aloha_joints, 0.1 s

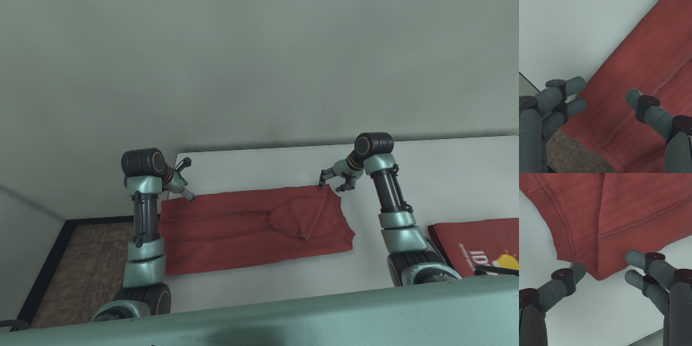R joints 13 21 98 33 -105 -61, 490 -306 76, 7 18 -98, 37 91 20, 39, tips 0 -29 146, 12 28 147, -12 28 147. L joints 11 -1 108 7 -105 42, 509 205 101, 24 -13 -96, -76 -64 -10, 40, tips 0 29 146, 12 -28 147, -12 -28 146. Torso joints 718. Base. Head -6 54. Camera 126 -8 710, 58 -6 -81, -10 -100 0
[0.192, -0.009, 1.892, 0.124, -1.835, 0.740, 0.32, 0.000, 0.029, 0.146, 0.012, -0.028, 0.147, -0.012, -0.028, 0.146, 0.222, 0.371, 1.716, 0.571, -1.836, -1.070, 0.31, 0.000, -0.029, 0.146, 0.012, 0.028, 0.147, -0.012, 0.028, 0.147, 0.718, 0.000, 0.000, 0.000, -0.099, 0.950]

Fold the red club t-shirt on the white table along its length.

[0.201, -0.034, 1.882, 0.105, -1.829, 0.808, 0.31, 0.000, 0.028, 0.146, 0.012, -0.028, 0.147, -0.012, -0.028, 0.146, 0.287, 0.336, 1.635, 0.488, -1.865, -1.255, 0.30, 0.000, -0.028, 0.146, 0.012, 0.027, 0.147, -0.012, 0.027, 0.147, 0.718, 0.000, 0.000, 0.000, -0.100, 0.950]
